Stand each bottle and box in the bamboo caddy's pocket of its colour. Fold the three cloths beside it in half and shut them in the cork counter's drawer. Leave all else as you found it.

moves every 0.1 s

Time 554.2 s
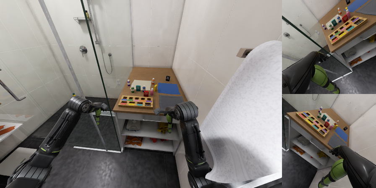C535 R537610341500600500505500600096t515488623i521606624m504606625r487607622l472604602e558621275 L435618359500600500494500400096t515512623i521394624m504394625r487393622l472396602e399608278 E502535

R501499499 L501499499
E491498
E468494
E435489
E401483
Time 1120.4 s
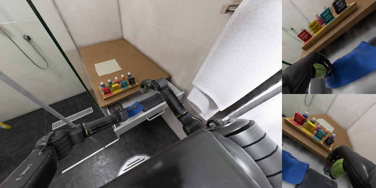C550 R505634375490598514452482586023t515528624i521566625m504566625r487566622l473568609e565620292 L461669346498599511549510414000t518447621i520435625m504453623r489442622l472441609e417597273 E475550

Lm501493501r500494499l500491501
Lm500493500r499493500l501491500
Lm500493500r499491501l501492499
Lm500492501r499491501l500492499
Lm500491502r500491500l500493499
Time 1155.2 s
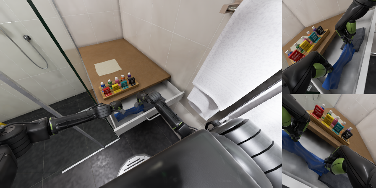C550 R497652357493600503450494587000t515540625i522551626m505550625r487547622l472549609e562625280 L463652340514599504486506401000t513452624i521450626m501450627r488453622l473451609e395577271 E475550

R506484491 L507484490
R505487492 L505487492
R503491494 L503491494
R501495496 L501495497
hold
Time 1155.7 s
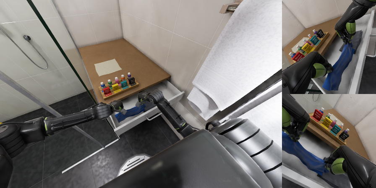C550 R499647354493600503450494587000t516540625i522551626m505550625r487547622l472549609e565625280 L466647337514599503486506401000t513452624i521450626m501450627r488453622l473451609e393575271 E475550

hold
L500499499
hold
hold
hold
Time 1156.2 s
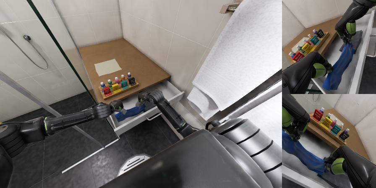C550 R499647354493600502450495587000t516540625i522551626m505550625r487547622l472549609e565625280 L466647337514599503486505401000t513452624i521450626m501450627r488453622l473451609e394575271 E475550

hold
hold
hold
R501501498 L502500497
R502504496499500500500 L503502495499500500500
R504507494 L505503493
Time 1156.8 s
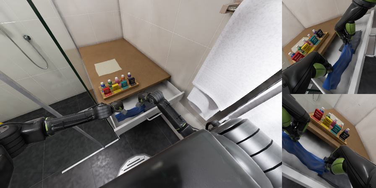C550 R499648353493600502450495587000t516540625i522551626m505550625r487547622l472549609e565625279 L466647336514599503486505401000t513452624i521450626m501450627r488453622l473451609e394576271 E475550

R505509493499500499500 L506504492498500500500
R505510493498500499500 L507505491
R504511494 L507505492499500500500
R502511496 L505506494
R500510498 L502507497
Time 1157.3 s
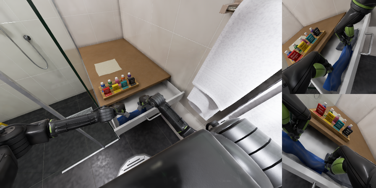C550 R502654351494600499450498587000t516540625i522551626m505550625r487547622l472549609e567625275 L469650332514599500486503401000t513452624i521450626m501450627r488453622l473451609e395579271 E475550

R498510501 L499509500e503503501
R497511503501500500500 L497510502e503503501
R496510504 L495510504502499500500e502505499
R495509505502500501500 L495510505e502507498
R495507506 L495509506502498501500e503508498
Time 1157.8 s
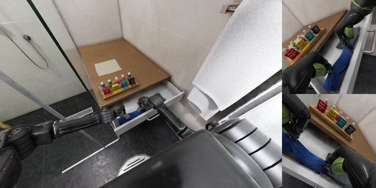C550 R500660352494600500450496587000t516540625i522551626m505550625r487547622l472549609e565626275 L468656334514599502487504401000t513452624i521450626m501450627r488453622l473451609e397581271 E475550

R495507506502501501500 L494508506503498501500e503508498
R495507506503501502500 L494508506503498501500
R495507506503500502500 L494508507503497501500
R495507506502500501500 L495508507503497500500
R495507506502500501500 L494509507503497500500
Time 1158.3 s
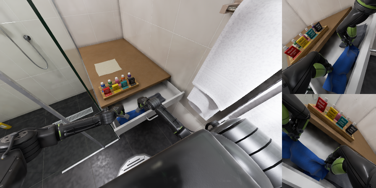C550 R497665357491599505451491587000t515540625i522551626m505550625r487547622l472549609e563626276 L465661339513599508492509401000t513452624i521450626m501450627r488453622l473451609e398586269 E475550

R495507505503500502500 L494509506503497501500
R496507505503500502500 L495508506503497501500
R496507505503500501500 L495508506504497501500
R495507506503500501500 L495509506504497501500
R495507505503500502500 L494510506503497500500
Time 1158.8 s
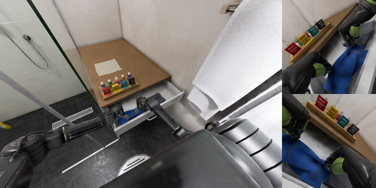C550 R495669361489599510451486586000t515540625i522551626m505550625r487547622l472549609e560627276 L462667343511598514497515401000t513451624i521450626m501450627r488453622l473451609e401592267 E475550

R496507505503500502500 L494509506503497500500
R496507505503500502500 L495510505504497501500
R496507505503500502500 L496510505504498501500
R496507504504500502500 L496510505504498501500
R496507504504500502500 L495510505504497501500e508508499
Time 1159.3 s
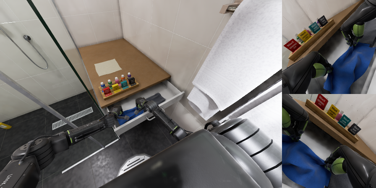C550 R492674364485598516451479585000t515540625i522551626m505550625r487547622l472549609e558627276 L460673347509597521502521402000t513451624i521450626m501451627r488453622l473451609e405598265 E475550

R497508504503500501500 L496511504503497501500
R497508504502500501500 L496510503503498501500
R497507502502500501500 L497508502503499500500
R498504501502500501500 L498505502
R499501500 L499502500
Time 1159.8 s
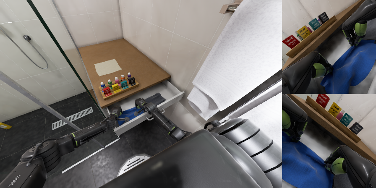C550 R491678366483597520452474584000t515540625i522551626m505550625r487547622l472549609e556627276 L458678350508596526505525403000t513451624i521450626m501451627r488453622l473451609e408601264 E475550

hold
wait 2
Rt504531484i497482491m499493496r500501500l500502500 Lt506474487i497518492m503509495r499499500l499498500
Rt502515493i498494497m499502499r500508500l499507501 Lt504492496i499505497m502501497r499493501l499495500
Rt500495499i499509499m499511500r499515500l499517501 Lt503510500i499491500m501489499r498483502l498485501
Rt500487500i500513499m500512500r500516500l500513500 Lt502520501i498486500m502486499r500488500l500485500
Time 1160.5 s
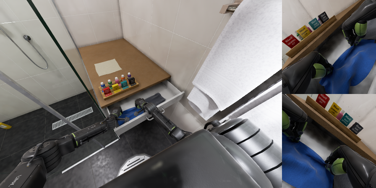C550 R491678367483597520452474584000t514541623i521554626m504554624r487555622l472557610e556627277 L458678350508596526505526403000t514454624i522447626m502447626r487445623l472445610e408602264 E475550

Rt501485501i500514499m500514501 Lt501521501i500489500m502486499r501493499l501488500
Rt500490501i500509500m500507501r501505500l501505499 Lt500513500i500492499m501493499r501495499l501494499
Rt500497500i500502500 Lt500504500
Ri500499501m500499500
Rt500501500 Li500499500
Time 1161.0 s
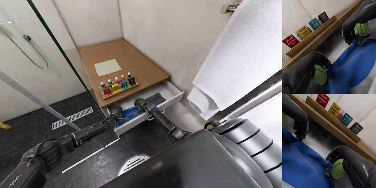C550 R491678367483597520452474584023t515528624i521566625m504566625r488565622l473568609e556627276 L458678350508596526505526403022t515472624i521435625m504434625r487435622l472432609e408602264 E475550

hold
hold
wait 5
R501493499 L501494498
R501487497 L502488497
R502482496 L502482496
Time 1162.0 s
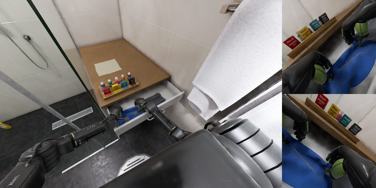C550 R491676366483596520452474584022t515528624i521565626m504565625r488565622l473568609e557627276 L458676349508596526505526403022t515472624i521435625m504434625r487435622l472432609e407601264 E475550

R502479495 L502478495
R502476495 L503476495
R502476496 L503476496e490488503
R503476496 L503477496e491487504
R503477496 L503477496e492488503
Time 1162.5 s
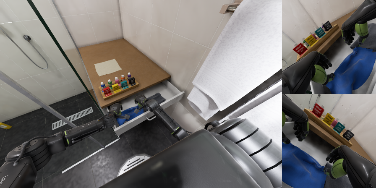C550 R492664364483596520452474584022t515528624i521565626m504565625r488565622l473568609e560627275 L460664347508596526505526403022t515472624i521435625m504434625r487435622l472432609e402595265 E475550

R502477495 L502477496e492489502
R502477495 L502477496
R502481496 L502481497
R501487498 L501487498
R500493499 L500494498
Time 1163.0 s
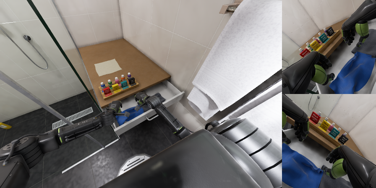C550 R493654363483597520452474584022t515528624i521565626m504565625r488565622l473568609e562626275 L460654346508596526505526403022t515472624i521435625m504434625r487435622l472432609e398591266 E475550

hold
R500499499
hold
R500500499t500494500i500506500m500506500r500506500l500506500 Lt500506500i500494500m500495500r500494500l500494500
R499504500499500499500 L498503500499499500500
R498509502497499497500 L496509500497499501500
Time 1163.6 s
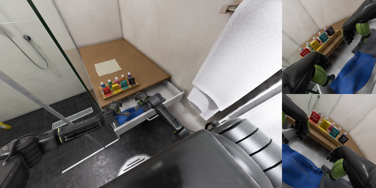C550 R493655363484597518451476584032t515523624i521571626m504570625r488571622l473573609e562626276 L460655346507597525506524403032t515477624i521430625m504430625r487429622l472427609e398591266 E475550

R498515504495498496500 L495515501495498501500
R498518505493498495500 L494519502493498500500
R498520504493498495500 L494520502492498500500e508499508
R497520504493498495500 L493520501493498501500e508499508
R498520503494499496500 L494519501495498501500e509503506
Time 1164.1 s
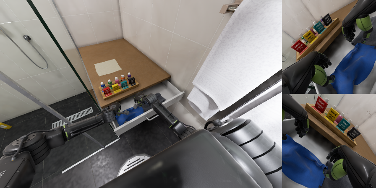C550 R492666365492600505447492584034t515523624i521571626m504571625r488571622l473574609e559625283 L457666347505599512509512401033t515478624i521429625m504429625r487429622l472427609e402591268 E475550

R498520502496499497500 L495520501496498501500e510506503
R499521501 L496520501e511508502
R500520501 L498520500
R500516499 L498516500500500500500
R499510499 L499510500
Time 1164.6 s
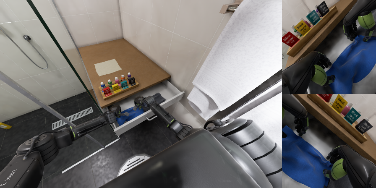C550 R492677366494600502446495584034t515523624i521571626m504571625r488571622l473574609e556625285 L455677348504599509510509401033t515478624i521429625m504429625r487429622l472427609e407595269 E475550

R499504499
L500501499
hold
hold
hold
R500503498 L500502499
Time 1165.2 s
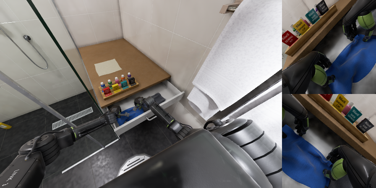C550 R492678366494600503446495584034t515523624i521571626m504571625r488571622l473574609e555625285 L455678348504599509510509401033t515478624i521429625m504429625r487429622l472427609e408596269 E475550

R501506497 L499506498
R501505498500500499500 L500505498
R500501499
hold
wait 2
R500499499 L500500499
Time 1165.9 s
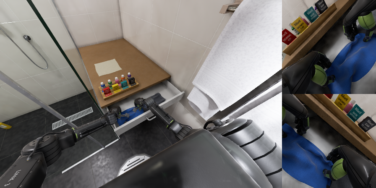C550 R492680365495600502446495584034t515523624i521571626m504571625r488571622l473574609e555625284 L455680347504599509510509401033t515478624i521429625m504429625r487429622l472427609e409597268 E475550

R500501499
R500502499 L500501499
R500501499 L500501499
R500501499 L500501499
R500502499 L500501500
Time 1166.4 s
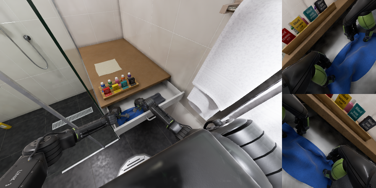C550 R492681366495600503446495584034t515522624i521571626m504571625r488571622l473574609e555625284 L455681348504599509510509401033t515478624i521429625m504429625r487429622l472427609e410598268 E475550

L500502499
R500502499 L499502499
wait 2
L499501499
R500502499t501501500 Lt500499500
hold
Rm501501500
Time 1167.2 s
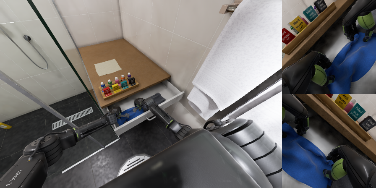C550 R492681366495600502446495584034t515522624i521571626m504571625r488571622l473574609e554625285 L455681348504599509510509401033t515478624i521429625m504429625r487429622l472427609e410598269 E475550

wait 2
Rt500505500i500494499m500495500r500495500l500495500 Lt500495500i500504500m500504500r500506500l500506500
Rm499495500
Ri500494500m499495500r500495500l500495500 Li500504500m500504500r500506500l500505500
Rt500504500i500496500m500495500r500495500l500495500 Lt500496500i500504500m500504500r500506500l501505500
Rt500504500i500496500m500495500r500495500l500495500 Lt500496500i500504500m500504500r500506500l501505500
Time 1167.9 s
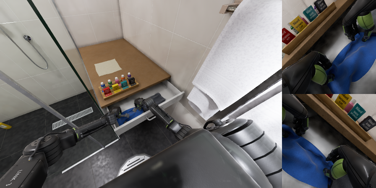C550 R492681366495600503446495584024t515526624i521564625m504566625r488565622l473567609e554625285 L455681348504599509510509401024t515473624i521434625m504434625r487436622l472433609e410598269 E475550

Rt500504500i500495500m500495500r500495500l500495500 Lt500496500i500504500m500504500r500506500l500505500
Rt500505500i500496500m500495500r500495500l500495500 Lt500496500i500504500m500504500r500506500l500505500
Rt500506500i500495500m500494500r500494500l500495500 Lt500496500i500504500m500504500r500506500l500504500
Rt500506500i500495500m500494500r500494500l500495500 L500501499t500496500i500504500m500504500r500506499l500505500
R501502498t500506499i500495500m500494499r500494500l500495500 Lt500496500i500505500m500504500r500506499l500505500
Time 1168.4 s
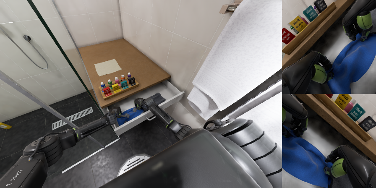C550 R492681366495600503446495584013t515531625i521557625m504559626r487557622l473559609e554625285 L455681348504599509510509401012t515467624i521440625m504441625r487446622l472441609e410598269 E475550

Rt500507499i500495500m500493499r500494500l500495500 Lt500496500i500505500m500504500r500506500l500505500
Ri500495500r500494499l500495500 L499501499t500495500i500505500m500504500r500505500l500505500
Rt499505500i500495500m500494500r500494499l500495500 Lt500495500i500506500m500505500l500505500
R501503498t499506500i500494499m500499500r500495500l500495500 Lt500495500i500506500m500505500l500505500
Rt499507499l500496500 Lt500494500i499507499m500505500
